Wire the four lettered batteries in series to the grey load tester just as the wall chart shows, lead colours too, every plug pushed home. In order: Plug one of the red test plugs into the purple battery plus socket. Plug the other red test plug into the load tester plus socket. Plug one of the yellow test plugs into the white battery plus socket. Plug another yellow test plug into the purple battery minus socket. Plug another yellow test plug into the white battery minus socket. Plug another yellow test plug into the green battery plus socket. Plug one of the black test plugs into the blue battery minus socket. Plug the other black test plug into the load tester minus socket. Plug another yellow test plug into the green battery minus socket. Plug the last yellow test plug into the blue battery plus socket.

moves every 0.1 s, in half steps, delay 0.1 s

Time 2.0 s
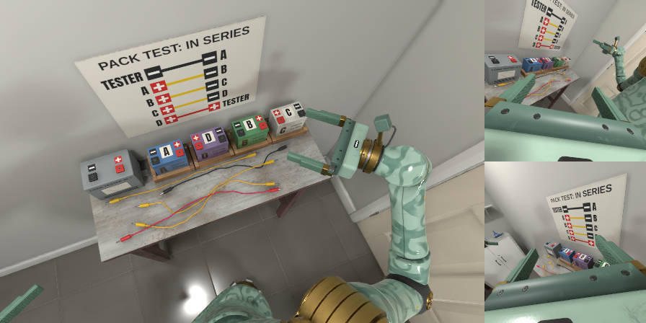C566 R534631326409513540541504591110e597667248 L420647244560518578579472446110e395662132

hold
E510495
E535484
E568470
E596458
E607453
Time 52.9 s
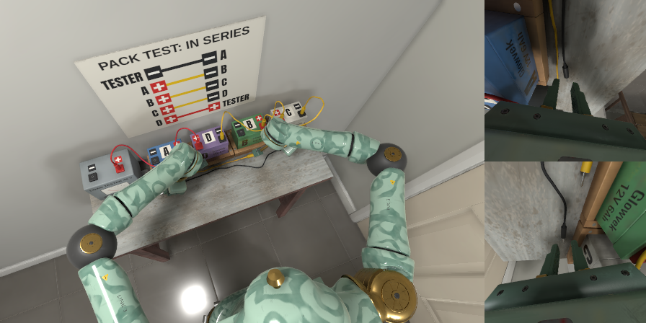C566 R545720365527590533431495572024e598661324 L446721324458590495525506403024e428653270

R499534502500494500500e497506501 L497532501506486502500
R499540502500494500500e497512501 L496534500506486502500
R499534502 L498530499504492501500
R500524500 L500520500
R500514500 L501512498498500499500
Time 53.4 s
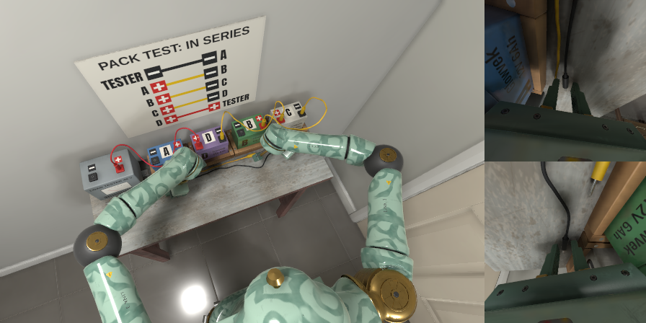C566 R544729366526590534428495569024e598664324 L445729325457590494533510406024e429659271

L502506494494500498500
R501502498 L504504489489500496500
L505504487485500494500
L504504491489500496500
hold
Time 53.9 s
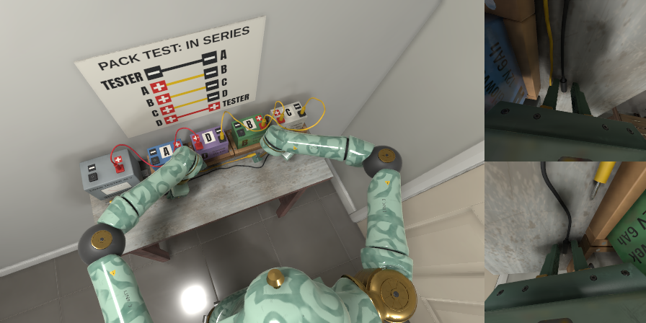C566 R544730366526590534428495569024e598665324 L446730323460591486533501406024e430659272

L501502496
hold
R500498500500498500476 L499502497498500499476
L499502497
hold
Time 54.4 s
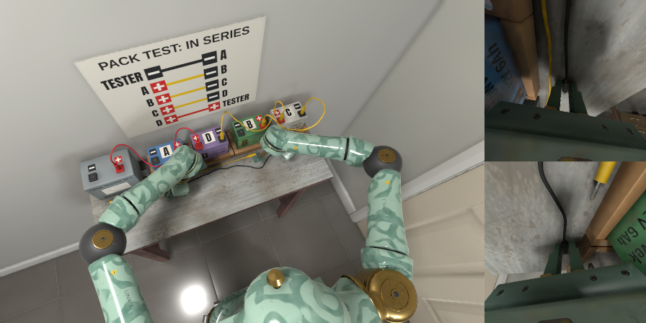C566 R544730366526590534428495569011e598665324 L446730323460590486533500406010e431660272

hold
hold
hold
R498490495498504506500 L501494496503498497500
R495480490496506509500 L500480494507496492500
R486464480495510518500 L495460490514492486500
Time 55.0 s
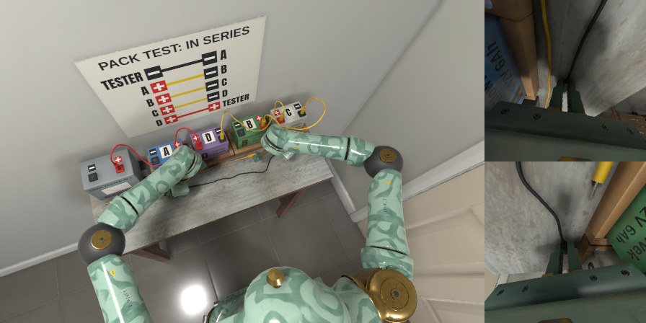C566 R544728365524592533429493570011e599664324 L446729322462592487535501406010e428659270

R475450471492512525500 L492444486518488481500
R460442465490516531500 L487434484522486476500
R447438460489516534500 L481430482525484475500
R435440458489516534500 L475430482525484475500
R430444458491518535500 L470436482525484475500
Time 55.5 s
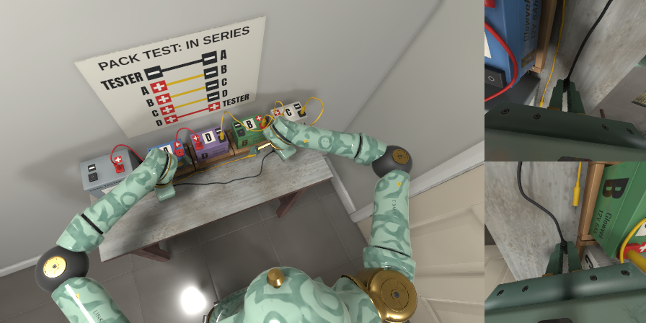C566 R533714356502597523443482580011e602662323 L442712318482598503547511412010e412654256

R422450457491518535500 L469442481525484475500e442510428
R418454457489516534500 L466448483525486475500
R413456458489516534500 L465452484525486475500
R413458460488518536500 L465456486525484475500
R412466462488518536500 L464460488525484475500
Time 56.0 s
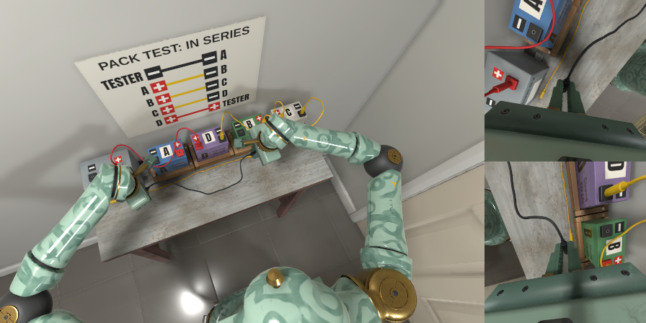C566 R511702345475595515463476590011e596665325 L433699314503597525562518423010e398657237

R412470466491516535500 L464464488525486475500
R410472467491516535500e458540503 L465468491525486475500
R412474468491516535500 L464470493525484475500
R410478472491518535500 L464474494525484475500
R411480474491518535500 L462478494525484473500
